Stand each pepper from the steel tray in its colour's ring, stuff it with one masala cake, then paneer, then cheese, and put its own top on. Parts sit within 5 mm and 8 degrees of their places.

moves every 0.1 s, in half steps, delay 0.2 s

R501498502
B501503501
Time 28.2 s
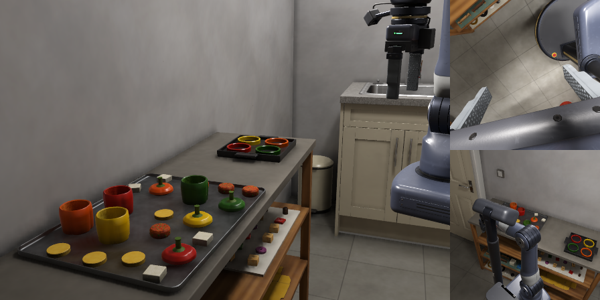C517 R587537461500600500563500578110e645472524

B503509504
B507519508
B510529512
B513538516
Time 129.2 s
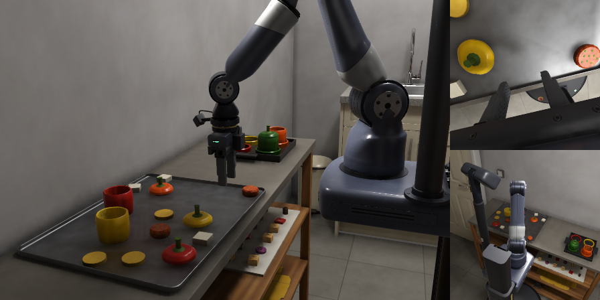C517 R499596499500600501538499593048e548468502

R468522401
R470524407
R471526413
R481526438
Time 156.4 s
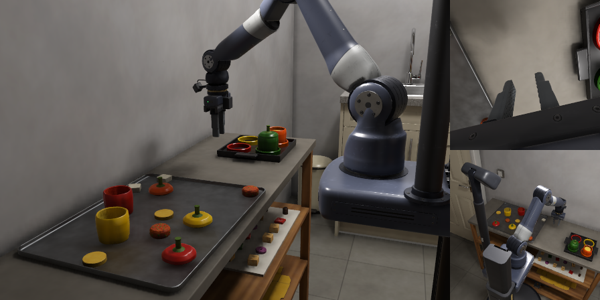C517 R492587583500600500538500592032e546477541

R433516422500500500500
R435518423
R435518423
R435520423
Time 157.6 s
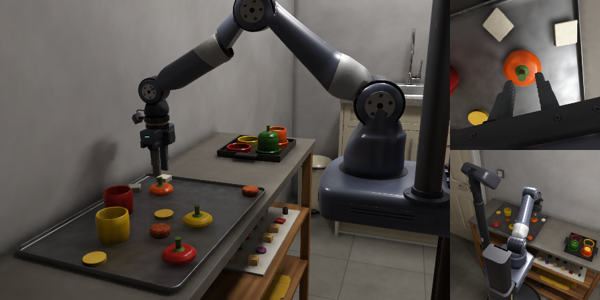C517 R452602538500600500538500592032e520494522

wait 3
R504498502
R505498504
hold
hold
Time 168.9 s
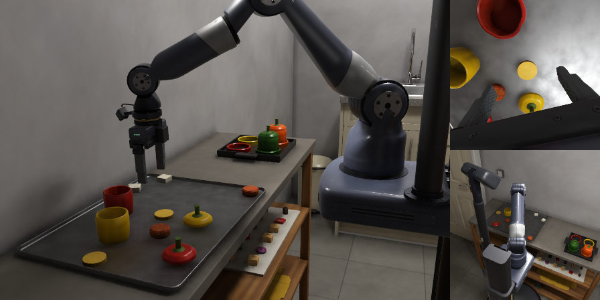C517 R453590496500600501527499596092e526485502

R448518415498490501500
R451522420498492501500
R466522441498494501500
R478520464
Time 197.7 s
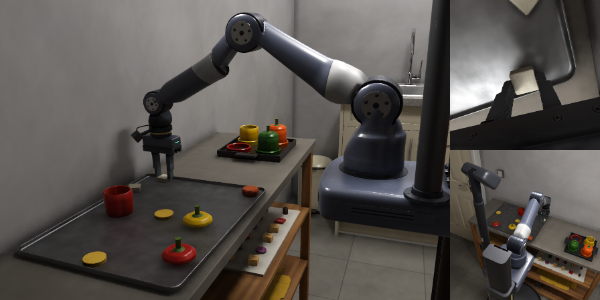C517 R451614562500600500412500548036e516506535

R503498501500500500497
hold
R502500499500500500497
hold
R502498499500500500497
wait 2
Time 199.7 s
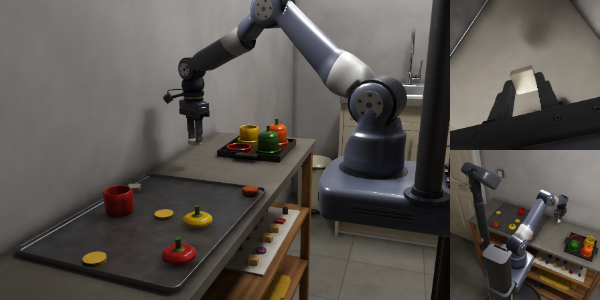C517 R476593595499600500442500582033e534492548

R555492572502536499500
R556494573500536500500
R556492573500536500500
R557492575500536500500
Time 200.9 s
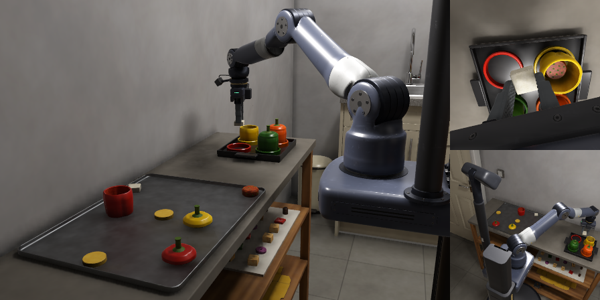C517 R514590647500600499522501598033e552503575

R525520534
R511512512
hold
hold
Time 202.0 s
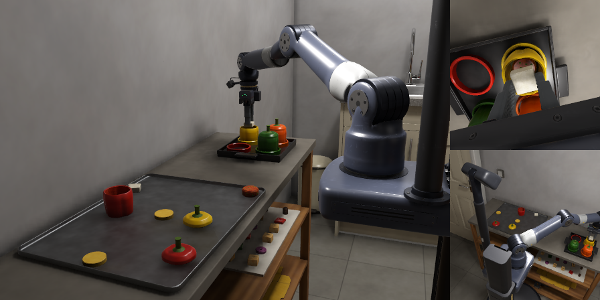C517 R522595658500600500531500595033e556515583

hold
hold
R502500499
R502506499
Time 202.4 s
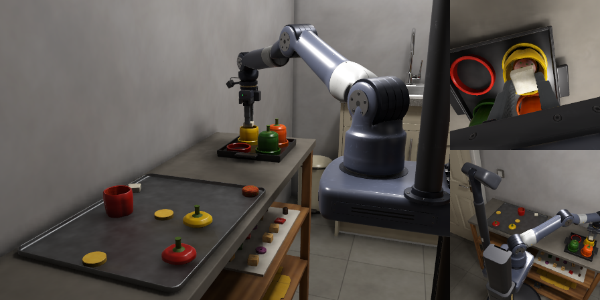C517 R522595658500600500531500595033e556514583

R502508499
R501508497
R501508497
R502510499
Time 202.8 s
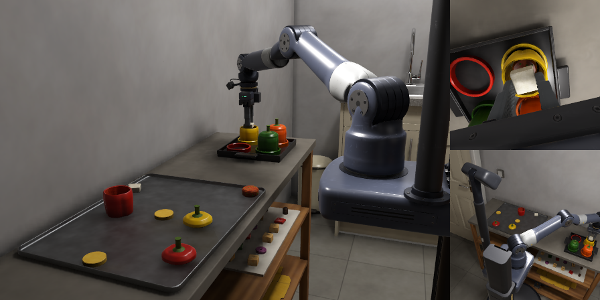C517 R522596658500600500531500595033e556515583

R502510499
R502510499
R501510497
R501510497
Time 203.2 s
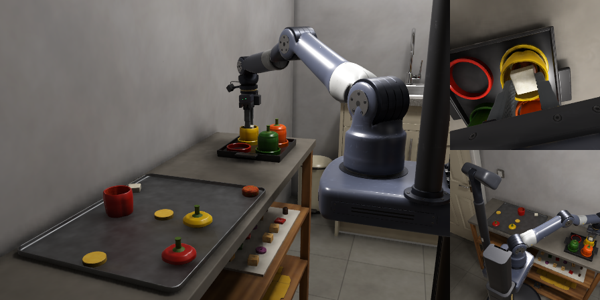C517 R522599658500600500531500595033e556516583

R501508497
R502508499
R502508499
R502510499
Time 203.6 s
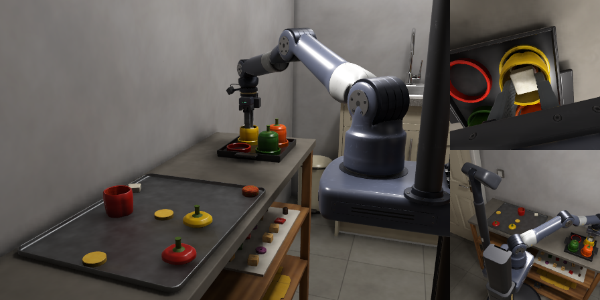C517 R522601658500600500531500595033e556517584

R501510497
R501508497
R502508499500502500503
hold
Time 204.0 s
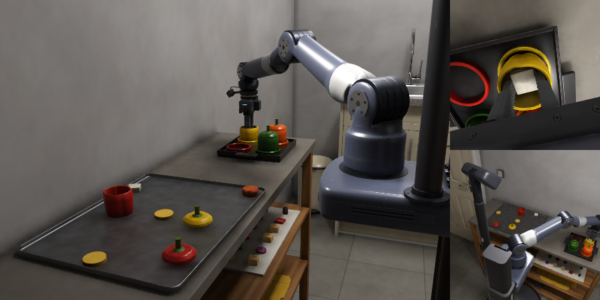C517 R522604658500600500531500595033e556518584

hold
hold
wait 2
R501478497
R501454497
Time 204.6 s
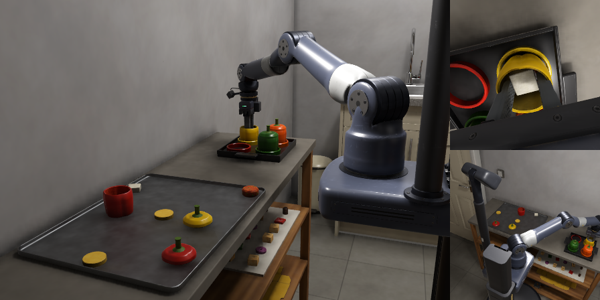C517 R522605658500600500532500595036e555519584

R499426496
R497412485
R483432449
R468468413500500500522
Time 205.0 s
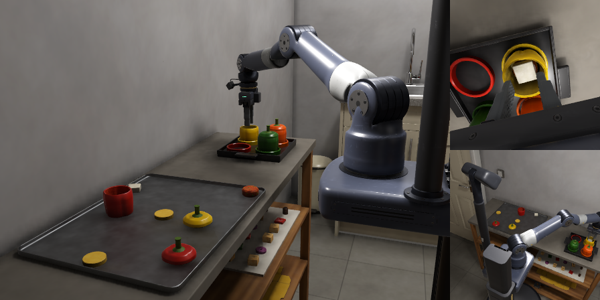C517 R522593658500600500532500595036e556515583

R462488396
R461496391
R463502395
R462504396498502501500
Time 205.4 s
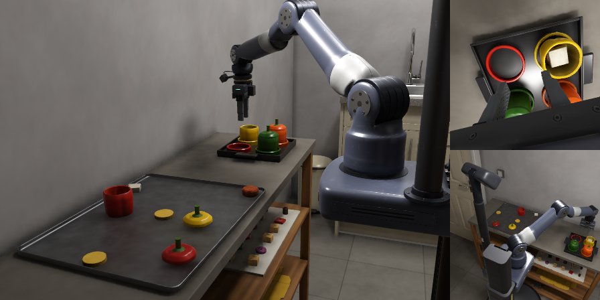C517 R515587639500600500532500595054e554498572

R462506396
R462506396500502500500
R462508393
R462508393
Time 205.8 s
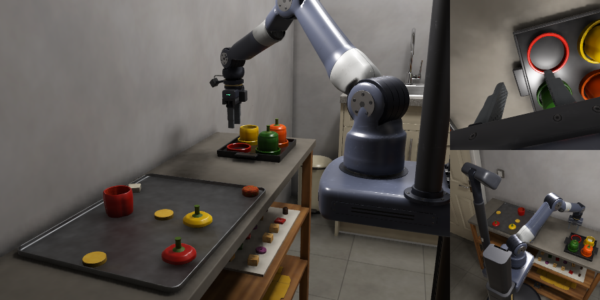C517 R506588617500600500533500594058e551487560

R462510396498502501500
R462510396
R463512397
R463512397500502500500
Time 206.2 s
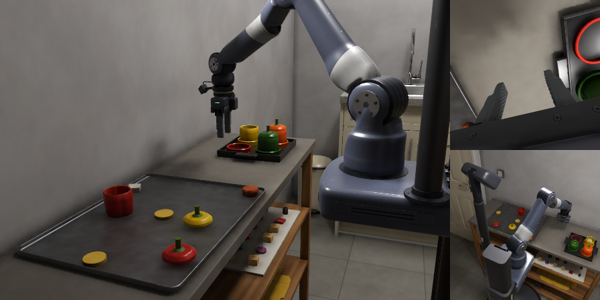C517 R497590593500600500534500594058e548480548

R462514396
R462512396
R464512399498502501500
R464514399
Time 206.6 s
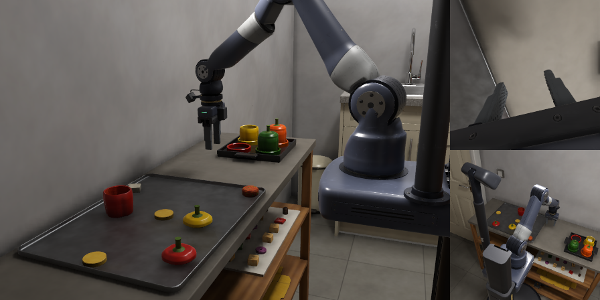C517 R488593571500600501535499594058e543478538

R463516397
R462516400500502500500
R460516397
R461518398
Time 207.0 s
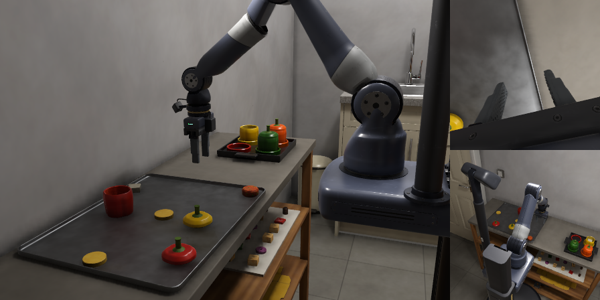C517 R480597548500600500536500593058e537478528

R463520397
R463520397498502501500
R464520399
R464522399
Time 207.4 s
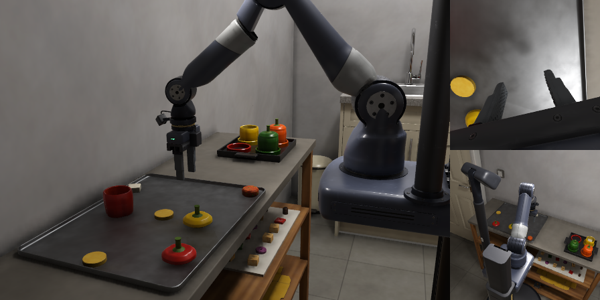C517 R471601526500600501537499593058e531481517

R463526402
R466528410500502500500
R477528436
R486524461498500501500
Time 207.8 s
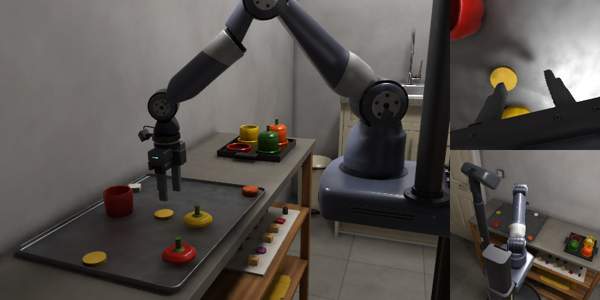C517 R462607504500600501538499592058e524487506

R495512482
hold
hold
hold
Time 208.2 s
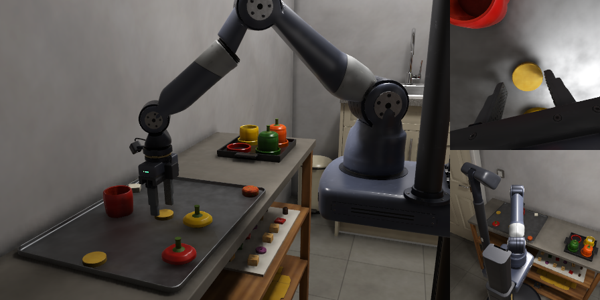C517 R459611496500600500538500592058e520492500

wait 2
R502500503
R503500505
R503498505
hold
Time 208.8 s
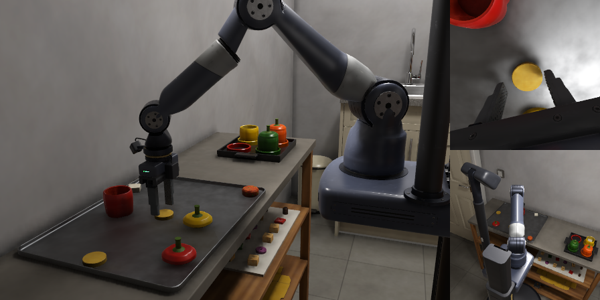C517 R459611496500600500538500592058e520492500

hold
hold
R504506502
R506514501
R504516502
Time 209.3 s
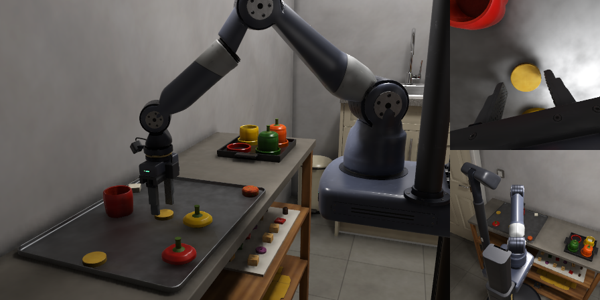C517 R459611497500600500538500592058e520492500

R503514501
hold
R503502501
hold
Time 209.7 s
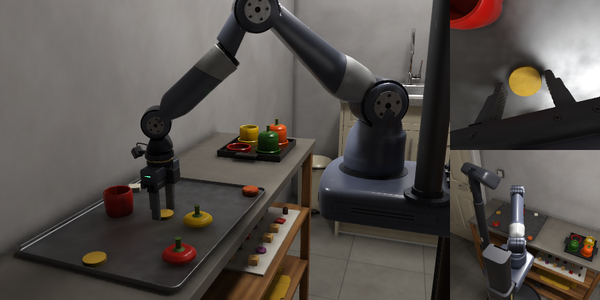C517 R460615497500600500538500592058e519494500

R501498502500500500497
hold
R503498501500500500497
hold
R503498501500500500497
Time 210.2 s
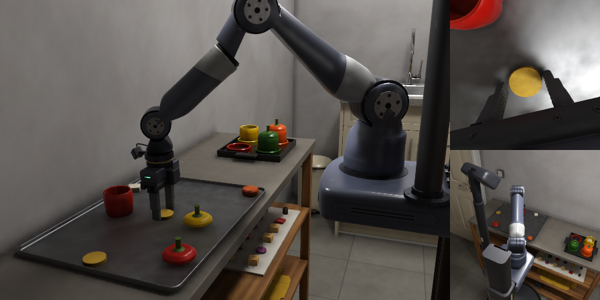C517 R460615497500600500538500592055e518494500

hold
R501498502500500500497
hold
R503498501500500500497
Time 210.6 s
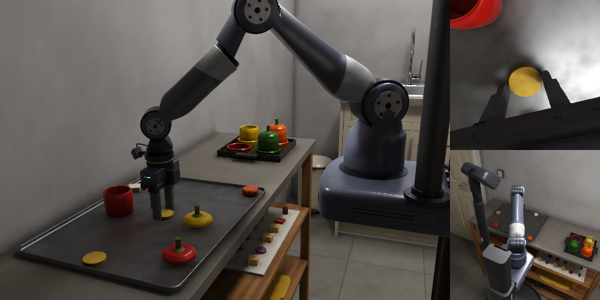C517 R460615497500600500538500592049e518494500

hold
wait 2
R502480503
R504460507
R513442527
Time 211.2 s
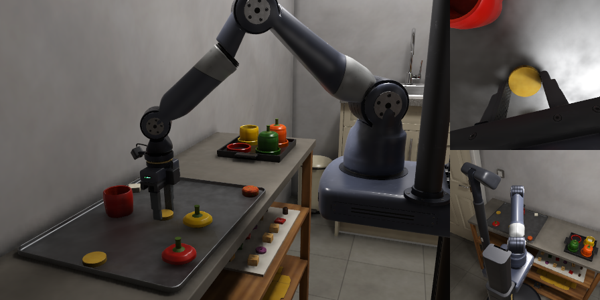C517 R460615497500600500538500592046e518494500

R523436552
R532446577
R535462589
R537470595
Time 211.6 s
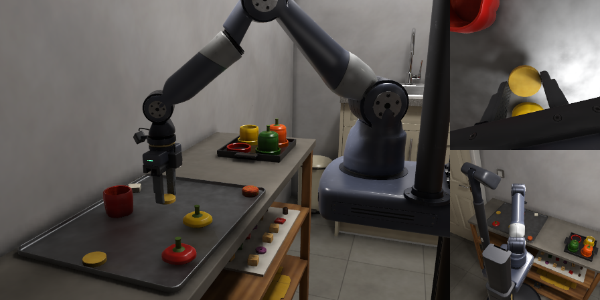C517 R462604502500600500538500592046e524487504

R539474599500500500500
R539480599
R539482599
R541484598
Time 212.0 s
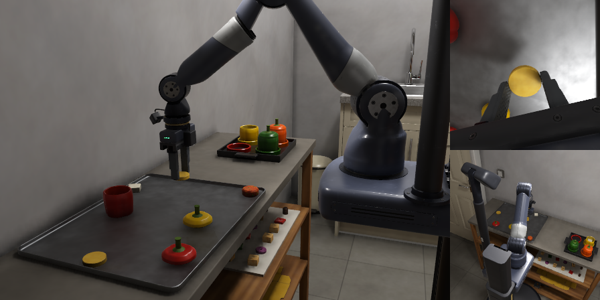C517 R470597523500600500538500592046e532480514

R540486600
R538488597500500500500
R539488599
R540488600
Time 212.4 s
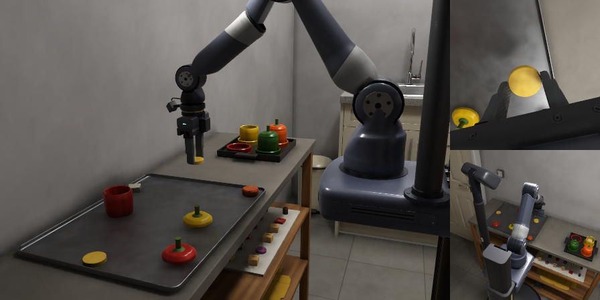C517 R479594545500600500538500592046e537477524

R540490600
R539492602
R539492602
R539492599
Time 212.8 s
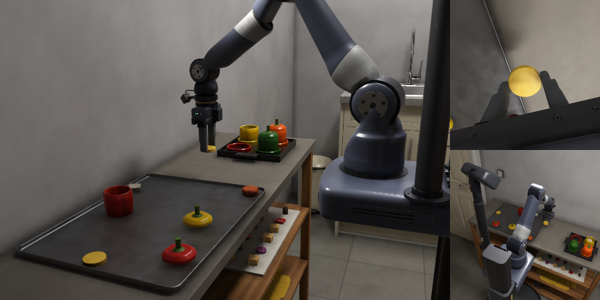C517 R487592566500600499538500592046e542477534

R540492600
R539494599
R540496600
R540496600
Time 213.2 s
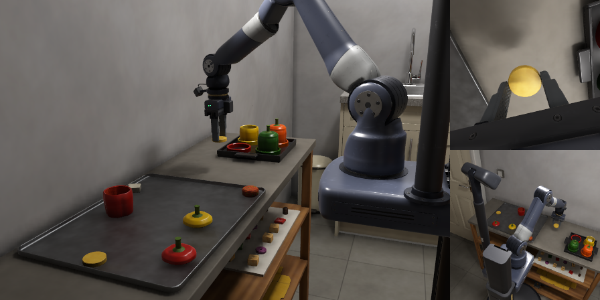C517 R495590588500600500538500592046e546479545

R538496597
R538496600
R539498602
R538500597
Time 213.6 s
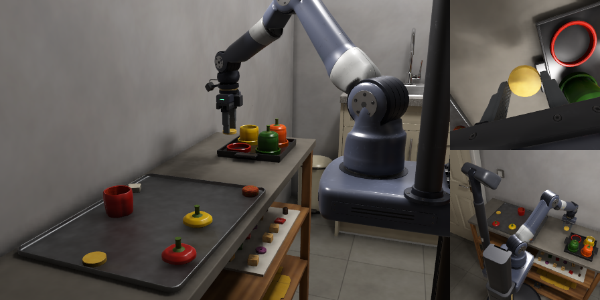C517 R504590610500600500538500592046e550484556

R538500597
R540502600
R538504597
R539508594
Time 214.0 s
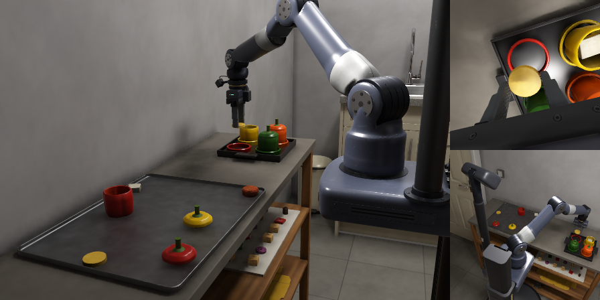C517 R512590632500600500538500592046e553494568

R534512588
R525516563
R517516539
R506508516
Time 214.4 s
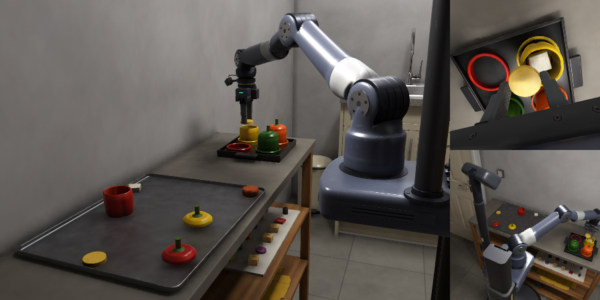C517 R520592653500600499538500592046e556509580

hold
hold
hold
hold
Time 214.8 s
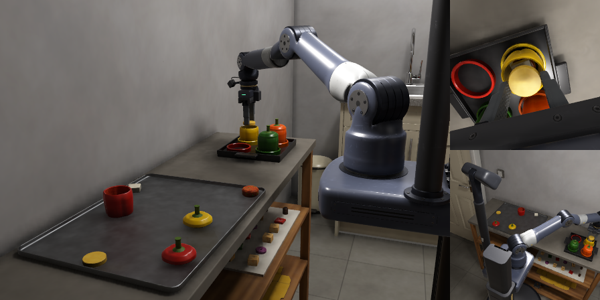C517 R522594658500600500538500592046e556515583

hold
R501498494
hold
hold
hold
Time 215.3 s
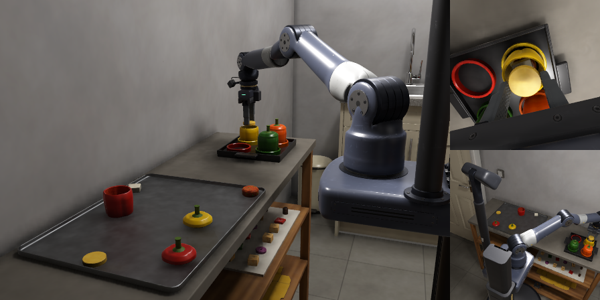C517 R522594658500600500538500592046e556515583

R501506497
R499512498
R499516498
R502514499501500502509
hold
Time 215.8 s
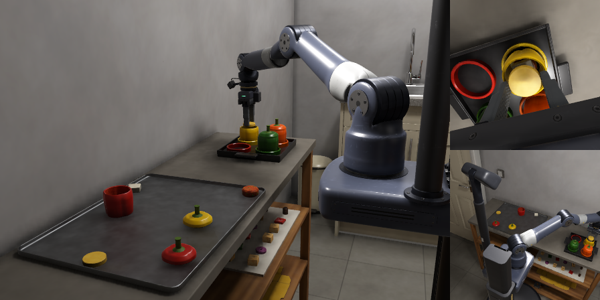C517 R522596658500600500538500592046e556515583

R501500497500500500500
hold
hold
hold
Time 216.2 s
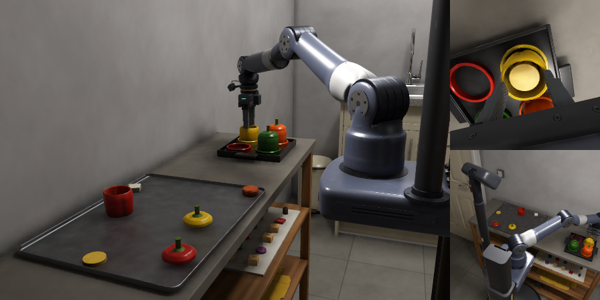C517 R522598658500600500538500592055e556516583

R502480496
R499462488500500500476
R493462457
R484470422
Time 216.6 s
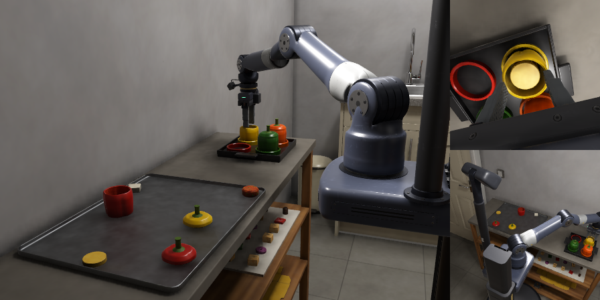C517 R522596658500600500538500592055e556515583

R478478399
R478486395
R479492396
R477494393
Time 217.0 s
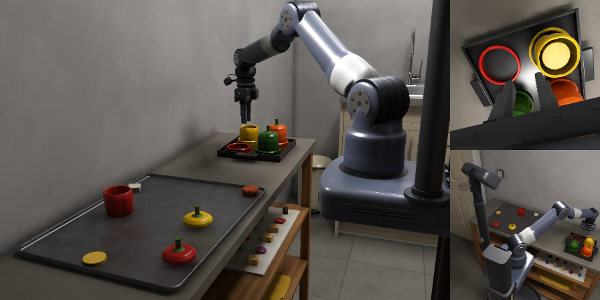C517 R518590641500600500538500592031e555499574

R478496395
R478498395
R480500393
R478500395
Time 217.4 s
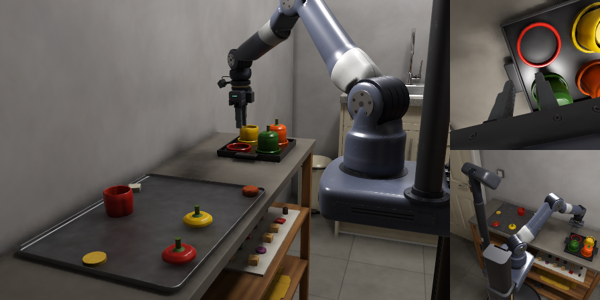C517 R513589618500600501538499592031e554485561

R476500396
R478500395
R480502393
R479504396
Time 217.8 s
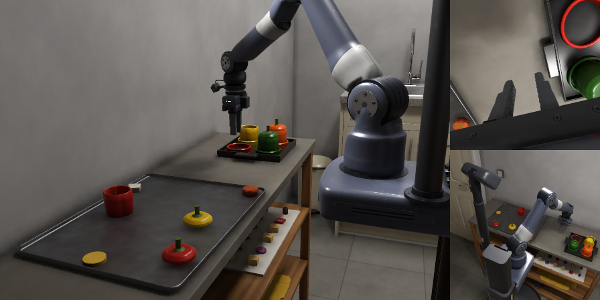C517 R507589595500600500538500592031e553477548

R476504396
R477504397
R478504395
R478504395
